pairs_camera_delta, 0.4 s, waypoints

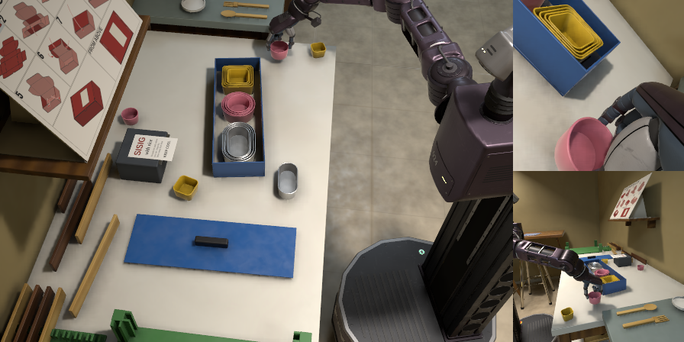R 72 -381 1726, 0 61 79, -99 11 -8, 32, tips 13 10 105, 13 73 106, 5 37 59, -8 33 53, -17 33 48. Base. Camera 1196, 0 -61 -79

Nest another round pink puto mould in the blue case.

position x=-29 y=+16 z=-75 rotation rx=+0.0 ry=+0.9 rz=+1.2 grip=-15 thumb thumb_x=+1 thumb_y=+19 thumb_z=-3 index index_x=+1 index_y=-19 index_z=-2 middle middle_x=+0 middle_y=+0 middle_z=-3 ring ring_x=+0 ring_y=+0 ring_z=-2 little little_x=+0 little_y=+0 little_z=-3 | base forward=+0 left=+0 turn_left=+0.0
